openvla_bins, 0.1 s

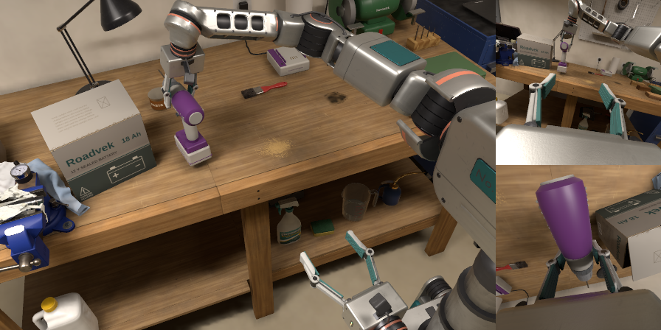R -194 -187 1159, -19 54 82, -87 28 -40, 54. L 168 174 850, -43 -65 63, 90 -35 26, 100. Camera 886, -7 -71 -70

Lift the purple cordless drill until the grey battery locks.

128 130 130 128 129 128 80 128 128 128 128 128 128 177
